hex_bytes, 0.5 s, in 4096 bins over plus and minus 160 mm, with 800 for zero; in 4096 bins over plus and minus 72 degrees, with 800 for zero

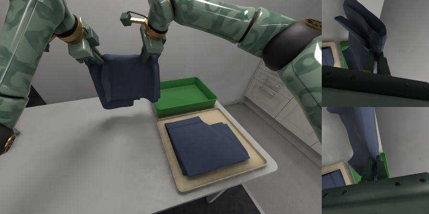R -67 183 496, -38 79 48, -22 -57 79, 8. L -222 176 456, 8 78 62, -22 -59 78, 9. Base. Head -15 42. Camera 526, 0 67 74, 100 0 0

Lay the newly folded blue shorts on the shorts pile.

7FE805802800800800F087FB8007FF800800800F377AF166806800800
